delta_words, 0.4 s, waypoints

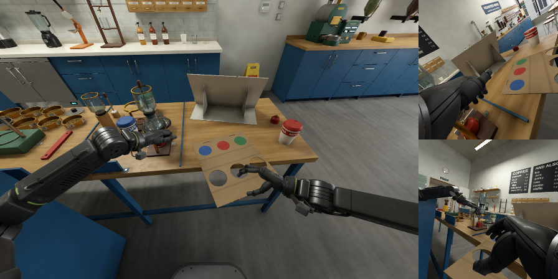R 121 433 235, -77 64 0, -41 -50 76, 54, tips 13 6 105, 18 73 105, 3 73 105, -10 73 102, -23 75 91. L -175 412 381, 26 95 18, -43 28 -86, 0, tips 54 -80 67, 20 -68 88, 4 -71 94, -11 -66 89, -26 -58 77. Base. Head 0 44. Camera 1329, 0 70 72, 100 0 0

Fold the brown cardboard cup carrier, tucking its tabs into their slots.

R right 44 down 104 near 102 tipaway 17 ccw 12 tipleft 7 open 1t500500500i500500500m500500500r500500500l500500500 L right 108 down 74 away 64 tipaway 15 cw 19 tipleft 4t500500500i499500500m500500500r500499500l500500500 B500500500 E500500
